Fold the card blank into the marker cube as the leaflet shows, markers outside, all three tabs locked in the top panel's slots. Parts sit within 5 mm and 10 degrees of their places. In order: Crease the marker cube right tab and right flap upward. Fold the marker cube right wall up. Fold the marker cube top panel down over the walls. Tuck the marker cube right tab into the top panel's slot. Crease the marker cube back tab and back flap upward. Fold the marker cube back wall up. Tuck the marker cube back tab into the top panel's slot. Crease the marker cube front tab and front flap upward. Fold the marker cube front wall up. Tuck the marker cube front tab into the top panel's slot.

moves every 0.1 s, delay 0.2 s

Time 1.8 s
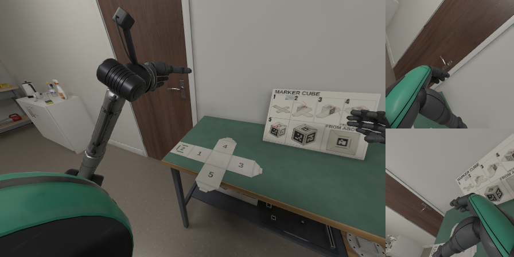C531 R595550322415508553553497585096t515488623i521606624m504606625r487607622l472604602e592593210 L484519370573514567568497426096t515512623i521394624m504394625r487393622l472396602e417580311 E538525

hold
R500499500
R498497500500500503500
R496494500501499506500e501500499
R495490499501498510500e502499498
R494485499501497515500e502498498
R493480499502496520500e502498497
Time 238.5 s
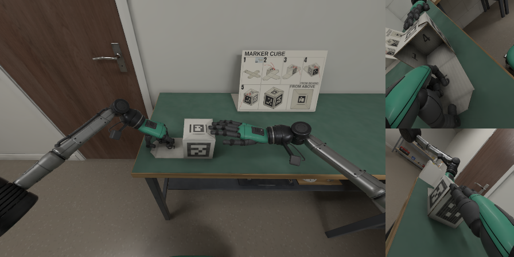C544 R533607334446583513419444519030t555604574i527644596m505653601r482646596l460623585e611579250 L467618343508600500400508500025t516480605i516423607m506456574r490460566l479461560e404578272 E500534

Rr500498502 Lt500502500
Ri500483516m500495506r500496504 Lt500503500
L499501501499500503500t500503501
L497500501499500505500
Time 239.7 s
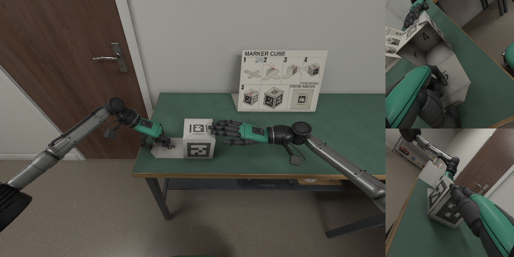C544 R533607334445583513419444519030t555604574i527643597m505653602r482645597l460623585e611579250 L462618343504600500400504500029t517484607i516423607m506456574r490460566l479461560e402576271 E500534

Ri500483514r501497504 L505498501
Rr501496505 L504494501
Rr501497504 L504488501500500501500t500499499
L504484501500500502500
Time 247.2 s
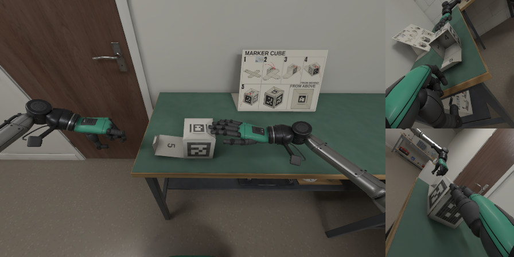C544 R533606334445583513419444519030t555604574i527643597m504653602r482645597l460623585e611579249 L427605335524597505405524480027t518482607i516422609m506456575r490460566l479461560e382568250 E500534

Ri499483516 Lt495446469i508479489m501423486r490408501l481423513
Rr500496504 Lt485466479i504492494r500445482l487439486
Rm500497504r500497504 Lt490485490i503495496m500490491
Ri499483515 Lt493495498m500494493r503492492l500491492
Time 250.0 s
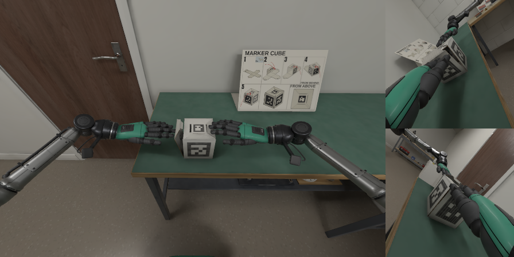C544 R533607334446583513419444519030t555604574i527644596m504654599r482646596l460623585e611578249 L463607335542590509412543481028t556396574i527357598m504348604r482355597l460377585e391580253 E500534

Rm500500501r500495505 L510493501i500499498
Rm500499502r500495506 L510495501i500498498
Rm500498503 L510497502
Ri499482517 L508499502i500499498m501500501
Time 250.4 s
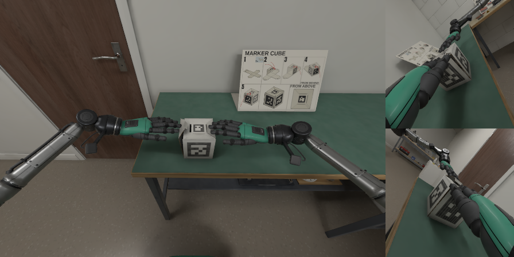C544 R533607334446583513419444519031t555604574i527644596m504655600r482646596l460623585e611579249 L468603335543590509412544481029t556396574i526357598m504346601r482355597l460377585e391580254 E500534

L506501501i501498498
Ri499481517
Rm500498503r500495505 Li500499498m501500500
L500501501500500500500i500498498m500499499
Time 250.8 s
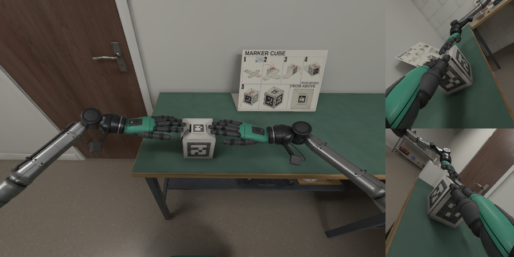C544 R533606334446583513419444519030t555604574i527644596m504654601r482646597l460623585e611579249 L471602335543590509412544481029t556396574i526358599m504345601r482355597l460377585e393580256 E500534

hold
Ri500483515r501495505 Li500499498
Rm500498502 L501501501i500498498m500501501
Lm500502502
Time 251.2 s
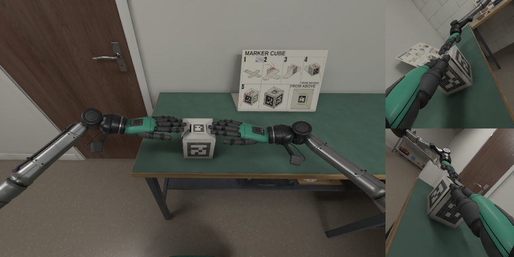C544 R533606334445583513419444519030t555604574i527644597m504654602r482645597l460623585e611579249 L471602335543590509412544481030t556396574i527357598m505344600r482355597l460377585e393580256 E500534

Ri499482515 L501502501i500499498m500501501
Rm500499501 Li500498498m500501501
Rm500498502 Lm500502502
Li500499498
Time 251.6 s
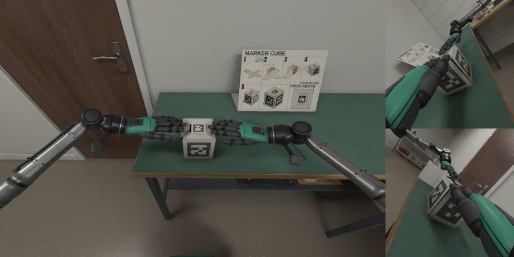C544 R533606334445583513419444519030t555604574i527644597m504654602r482645597l460623585e611579249 L471602335543590509412544481030t556396574i526357598m504345600r482355597l460377585e393580256 E500534

Li501498497m500503503
Rr501495506
Li501498497
Ri500482516 Li500498498
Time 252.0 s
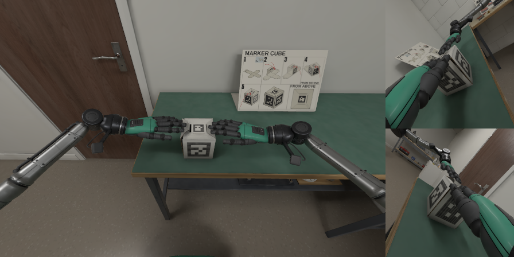C544 R533606334445583513419444519030t555604574i527643597m504654602r482645597l460623585e611579249 L471602335543590509412544481029t556396574i526358599m504346601r482355597l460377585e393581256 E500534

Rm500498502 Lm501502502
L501501501
Rr501495505 L502500501i500498497
L503500501m500503503
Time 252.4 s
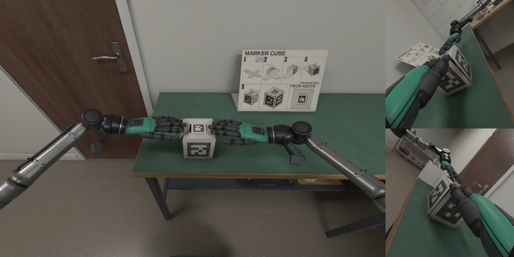C544 R533606334445583513419444519030t555604574i527643597m504654602r482645597l460623585e611579249 L471602335543590509412544481029t556396574i527357598m504347602r482355597l460377585e393581256 E500534

L503500502
Rm500498503 Li500498498m501503503
Ri499482516 L501501501m501503503
hold
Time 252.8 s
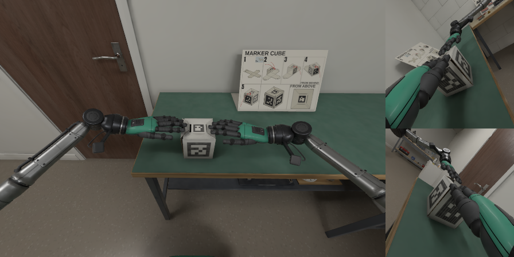C544 R533606334445583513419444519030t555604574i527644597m504654601r482645597l460623585e611579249 L472602335543590509412544481028t556396574i527357598m504348603r482355597l460377585e393581256 E500534

Rm500498502 Li500499499
hold
L501501501
Rm500497502 L503501501e499497502
Rm500497503 Lm501502503
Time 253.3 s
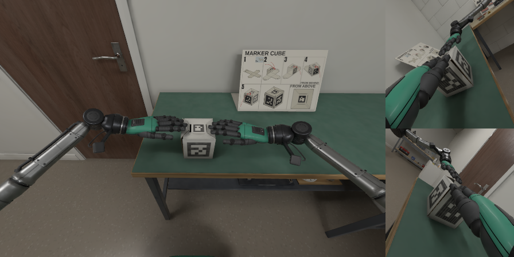C544 R533606334445583513419444519030t555604574i527644597m504654602r482645597l460623585e611579249 L473601335543590509412544481029t556396574i527355595m504349603r482355597l460377585e393581256 E500534

L502502502
Rr500495506 L502503502m501501502
Rm500497504 L502503501m500499500
L502502501
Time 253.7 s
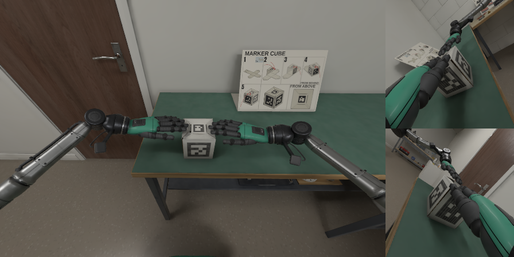C544 R533606334445583513419444519030t555604574i527644597m504653602r482645597l460623585e611579250 L473602335543590509412544481029t556396574i527355595m505348604r482355597l460377585e393580256 E500534

Rm500497503r501496505 L502502501m500499500
Rr501496504 L502502502
L502503501
L502504501m500501501
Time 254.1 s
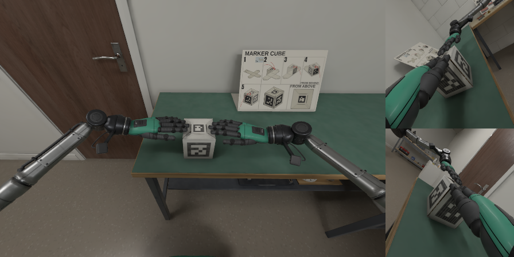C544 R533606334445583513419444519030t555604574i527643597m504653602r482645598l460623585e611579249 L474602335543590509412544481030t556396574i527355595m505347602r482355597l460377585e393581257 E500534

Rm500497504r500495505 L501505501m500500499
L500507501m500501500
L500508501
Rr501495505
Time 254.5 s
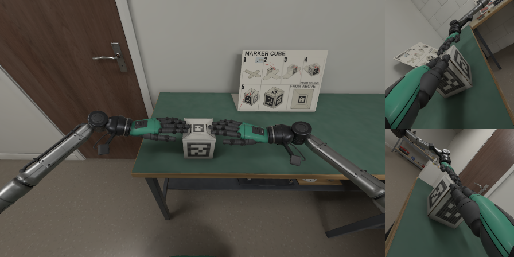C544 R533606334445583513419444519030t555604574i527643597m504653602r482645597l460623585e611579250 L475603335543590509412544481030t556396574i527355595m504347602r482355597l460377585e394581257 E500534

Rm500497503 L500506501m500500499
Lm500501501r500501502
Lm500501500
Li500502502m500502501r500502503
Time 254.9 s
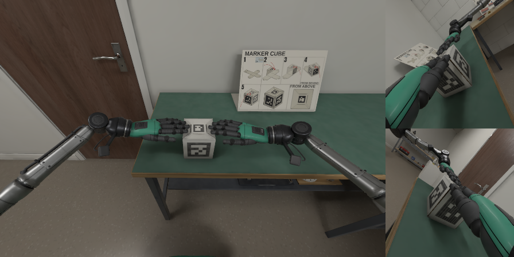C544 R533606334445583513419444519030t555604574i526643597m504653602r482645597l460623585e611579250 L475604335544589510413545482031t556396574i527354595m504345601r482354596l460377585e394582256 E500534

Ri500482516 Lm500501500
Li500501501m500502500r500503503
R500509500 L501502502i500502502m500500498r500503503
R500504500 L501497502i500503503
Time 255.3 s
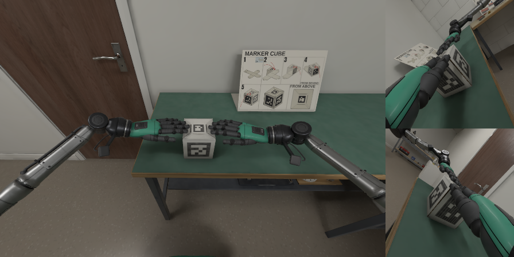C544 R533606334445583513419444519030t555604574i527643597m504653602r482645597l460623585e611579250 L475604335544589510413546482031t556396574i527355595m504345601r482354596l460377585e394582256 E500534

R500494499 L500487501m500501498r500502502
R501481499m500499501r501496504 L499476501i500502502m500501502r500502502
R506474496499501495500i500487510m500502499r501500500 L495471497500498500500i500499500m500500502r500500499
R515474490499504497500m500502497r500504496 L488475491500496499500i500499499m500499501r500499499
